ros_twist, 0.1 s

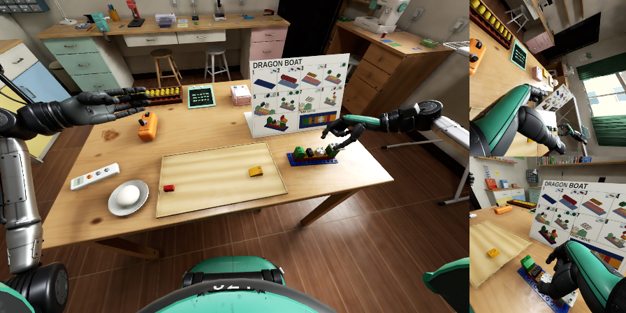R 508 -354 110, -20 55 -81, 90 42 6, 25, tips 15 19 124, 15 74 126, 7 43 74, -10 40 66, -22 39 59. L 497 239 299, 0 -99 13, -93 5 37, 96, tips 15 12 123, 21 -106 124, 4 -106 125, -13 -107 122, -28 -104 102. Base. Head -2 44. Camera 141 -3 512, 61 -2 -79, -3 -100 0

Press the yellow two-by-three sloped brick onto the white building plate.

right_twist: {linear: {x: -0.014, y: 0.104, z: -0.014}, angular: {x: -0.24, y: -0.17, z: 1.04}}
right_gripper: {position: 0.025}
right_thumb: {thumb_x: 0.000, thumb_y: 0.000, thumb_z: 0.000}
right_index: {index_x: 0.000, index_y: 0.000, index_z: 0.000}
right_middle: {middle_x: 0.000, middle_y: 0.000, middle_z: 0.000}
right_ring: {ring_x: 0.000, ring_y: 0.000, ring_z: 0.000}
right_little: {little_x: 0.000, little_y: 0.000, little_z: 0.000}
left_twist: {linear: {x: 0.000, y: 0.000, z: 0.000}, angular: {x: 0.00, y: 0.00, z: 0.00}}
left_gripper: {position: 0.096}
left_thumb: {thumb_x: 0.000, thumb_y: 0.000, thumb_z: 0.000}
left_index: {index_x: 0.000, index_y: 0.000, index_z: 0.000}
left_middle: {middle_x: 0.000, middle_y: 0.000, middle_z: 0.000}
left_ring: {ring_x: 0.000, ring_y: 0.000, ring_z: 0.000}
left_little: {little_x: 0.000, little_y: 0.000, little_z: 0.000}
cmd_vel: {linear: {x: 0.000, y: 0.000}, angular: {z: 0.00}}
head: {pan: 0.00, tilt: 0.00}
